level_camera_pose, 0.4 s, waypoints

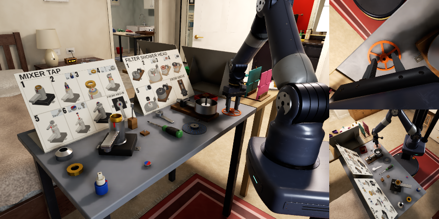R 350 449 1051, 0 100 0, -92 0 -40, 43. Base. Camera 1271, 0 40 92, 100 -1 0
R588612513500600500408500460043 B500500500

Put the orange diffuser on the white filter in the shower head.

R587613513500600500408500460015
